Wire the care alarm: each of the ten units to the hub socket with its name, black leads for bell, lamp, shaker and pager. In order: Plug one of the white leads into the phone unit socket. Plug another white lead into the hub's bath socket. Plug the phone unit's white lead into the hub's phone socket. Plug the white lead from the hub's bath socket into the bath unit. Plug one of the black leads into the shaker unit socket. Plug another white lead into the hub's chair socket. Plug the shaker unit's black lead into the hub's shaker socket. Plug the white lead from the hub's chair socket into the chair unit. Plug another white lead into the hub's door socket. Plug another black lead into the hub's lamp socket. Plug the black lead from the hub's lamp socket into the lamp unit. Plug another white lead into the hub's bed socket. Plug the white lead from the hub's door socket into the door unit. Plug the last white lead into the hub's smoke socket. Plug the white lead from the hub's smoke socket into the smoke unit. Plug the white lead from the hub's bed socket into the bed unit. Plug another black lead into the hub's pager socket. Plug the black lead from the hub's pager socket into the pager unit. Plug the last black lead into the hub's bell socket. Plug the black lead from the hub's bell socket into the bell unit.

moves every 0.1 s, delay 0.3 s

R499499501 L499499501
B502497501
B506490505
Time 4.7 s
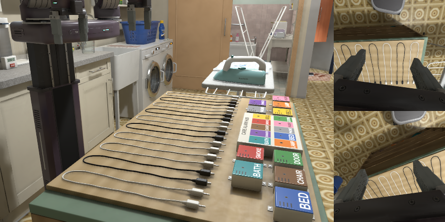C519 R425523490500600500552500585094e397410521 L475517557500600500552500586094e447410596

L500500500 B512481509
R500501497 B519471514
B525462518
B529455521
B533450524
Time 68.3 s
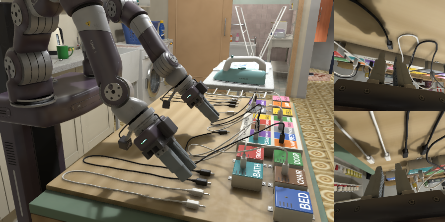C519 R515584384566571475535501594026e446485423 L542580469570571490514500599003e463498514

R498509501 L502501500500487500500
R499504501 L505501500500492500500
L508503501
L507508502
L505513502
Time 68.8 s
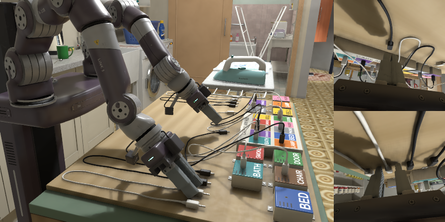C519 R517591384566571475535501594026e449490421 L544581468571571505493500600003e465501508

L502510501
L501503501499500500519
hold
L499499501
hold
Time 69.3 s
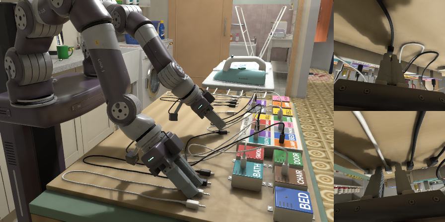C519 R517591384566571475535501594026e449491421 L547586468571570506492500600003e468505506

L499500501
L500504501
L500508501
L500510501
L499508501
L499505501
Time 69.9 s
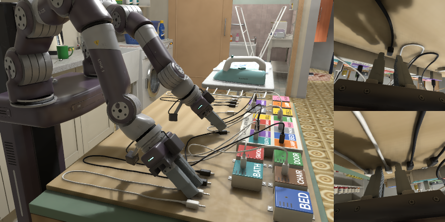C519 R517591384566571475535501594026e449491421 L547586468571571506492500600022e468506507

hold
hold
R500500501500500500475 L499503501500500500477
hold
L499502501
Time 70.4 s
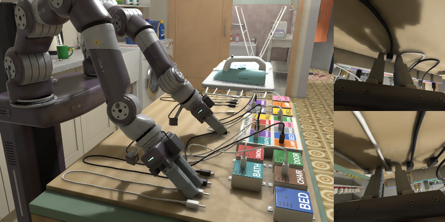C519 R517591384566570474535501594026e450491421 L547589468571570506492500600022e468508506

hold
hold
hold
R490491504 L489494500
R481480508497498501500 L479483499498498501500
R481464508485486503500 L479467499488490502500
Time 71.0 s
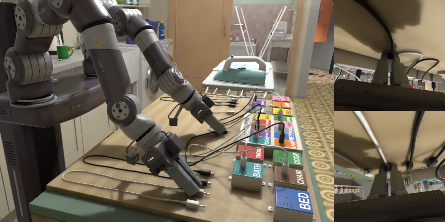C519 R517591384566570475535500594012e450491421 L547589468571570506492500600012e468508506

R489452509472473507500 L487456502477481503500
R502446515466467510500 L500449508471476504500
R516447523464466511500 L512450516470474505500
R531457531464465511500 L526459526471473505500
R542470537464466512500 L537472534472472504500
